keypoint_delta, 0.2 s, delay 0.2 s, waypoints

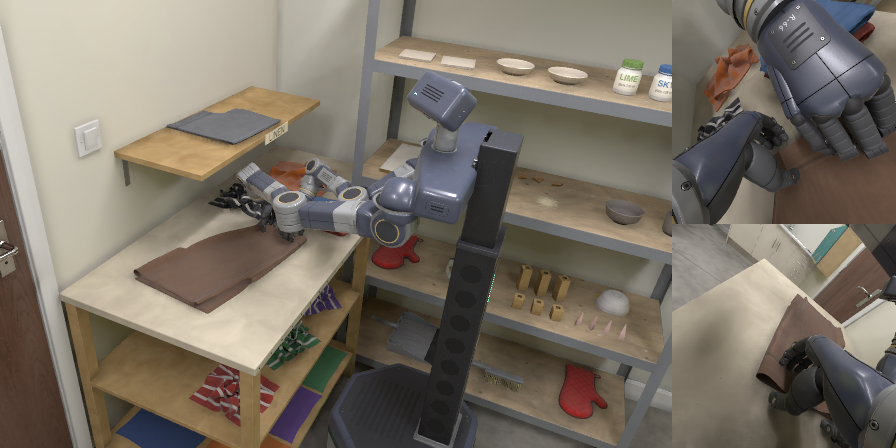R -63 1016 1641, -8 99 -14, -50 -16 -85, 45, tips 15 17 125, 21 76 125, 4 77 125, -13 78 122, -27 79 109. L -161 1016 1696, -6 99 -11, -46 -13 -88, 45, tips 15 -17 124, 21 -77 125, 4 -77 126, -13 -77 121, -28 -80 110. Base. Camera 1837, 4 50 86, 100 -7 0

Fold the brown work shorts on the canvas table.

R500500498502501504498499496t500499500i500501500m500500500r500500500l500501500 L500499500499500495503501503t500500500i500500500m500500500r500500500l500500500 B500500500
